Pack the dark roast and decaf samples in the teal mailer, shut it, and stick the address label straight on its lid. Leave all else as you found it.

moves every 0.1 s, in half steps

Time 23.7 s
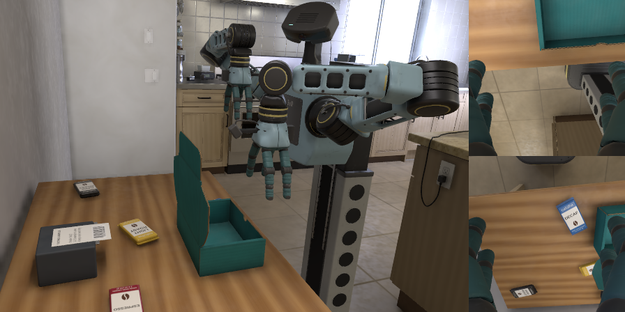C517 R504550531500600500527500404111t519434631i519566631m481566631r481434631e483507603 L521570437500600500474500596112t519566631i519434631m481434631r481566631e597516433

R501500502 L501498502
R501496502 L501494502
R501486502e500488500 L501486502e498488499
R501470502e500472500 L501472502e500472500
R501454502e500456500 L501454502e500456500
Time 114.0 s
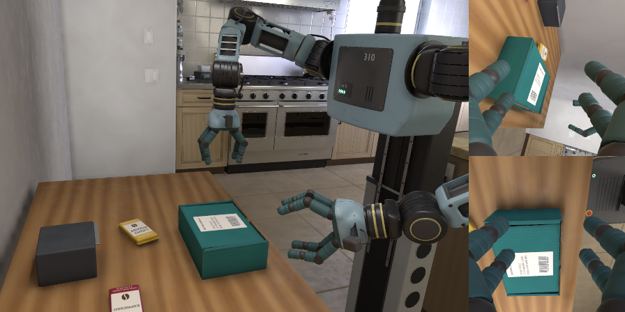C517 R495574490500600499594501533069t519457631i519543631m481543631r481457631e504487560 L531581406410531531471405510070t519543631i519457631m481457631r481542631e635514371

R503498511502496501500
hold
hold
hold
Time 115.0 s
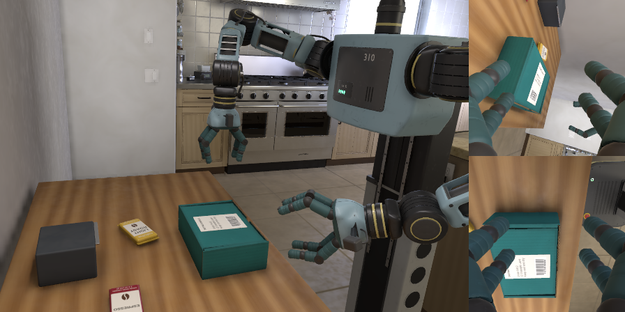C517 R495574492500600500593500536069t519457631i519543631m481543631r481457631e504488561 L531581406410531531471405510070t519543631i519457631m481457631r481542631e635514371

hold
hold
hold
hold
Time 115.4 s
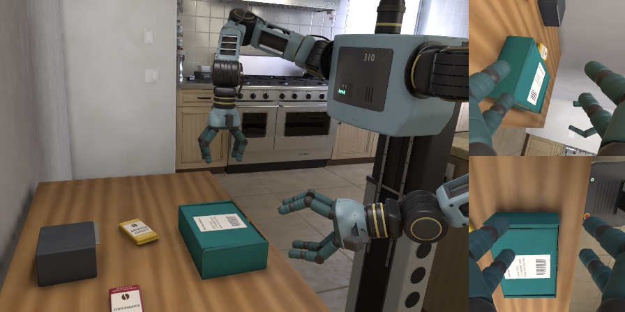C517 R495574492500600500593500536069t519457631i519543631m481543631r481457631e504488561 L531581406410531531471405510070t519543631i519457631m481457631r481542631e636514371

hold
hold
hold
hold
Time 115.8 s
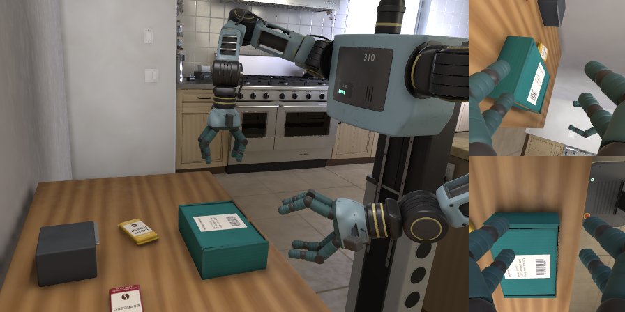C517 R495574492500600500593500536069t519457631i519543631m481543631r481457631e504488561 L531581406410531531471405510070t519543631i519457631m481457631r481542631e636514371

done
